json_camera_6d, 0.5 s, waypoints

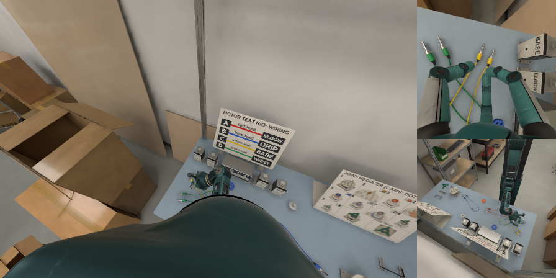R -67 247 864, -38 16 91, 74 -54 40, 17, tips 0 -34 152, 7 4 152, -7 4 152. Base. Camera 950, 0 -59 -81
{"arm": {"position": [-0.067, 0.247, 0.864], "rotation": [-0.557, -0.826, -0.085, 0.741, -0.541, 0.399], "gripper": 0.017, "thumb": [0.000, -0.034, 0.152], "index": [0.007, 0.004, 0.152], "middle": [-0.007, 0.004, 0.152]}, "base": [0.000, 0.000, 0.000]}

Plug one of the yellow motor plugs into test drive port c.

{"arm": {"position": [-0.067, 0.266, 0.890], "rotation": [-0.558, -0.826, -0.084, 0.740, -0.541, 0.399], "gripper": 0.015, "thumb": [0.000, -0.035, 0.153], "index": [0.005, 0.003, 0.151], "middle": [-0.006, 0.003, 0.151]}, "base": [0.000, 0.000, 0.000]}
